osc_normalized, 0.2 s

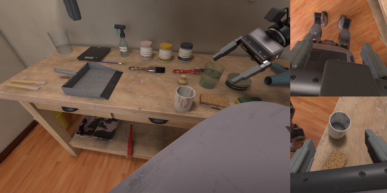R 265 -476 192, 41 60 -68, 91 -28 30, 94. L 340 -34 375, 0 0 -100, 0 -100 0, 94. Camera 126 -49 400, 59 -43 -68, -59 -81 0

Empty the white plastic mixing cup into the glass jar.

[0.064, 0.043, -0.143, 0.153, 0.090, -0.113, -1.00, 0.000, 0.000, 0.000, 0.000, 0.000, 0.000, -1.00]
